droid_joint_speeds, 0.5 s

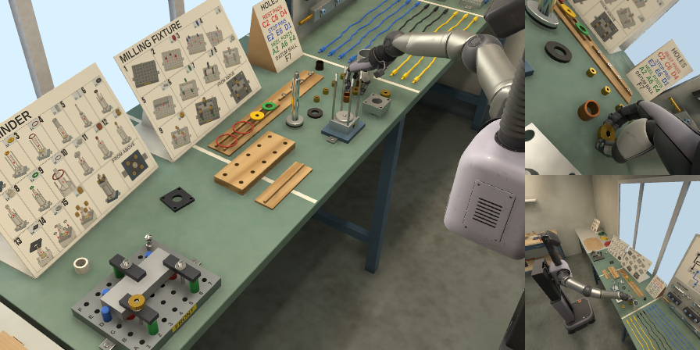R joints 97 60 50 49 -44 -33 -30, 586 -485 855, 1 0 -100, 100 0 1, 21, tips 13 22 104, 20 55 105, 4 56 105, -8 34 51. Torso joints 753. Base. Camera -75 917 1819, 44 -62 -65, -82 -58 -1

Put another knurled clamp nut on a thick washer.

[0.19, 0.05, -0.07, 0.11, -0.11, -0.07, 0.08, 0.90, -0.003, -0.026, 0.008, 0.002, 0.013, 0.003, 0.001, 0.012, 0.004, 0.000, 0.002, -0.004, 0.000, 0.000, 0.000, 0.000]
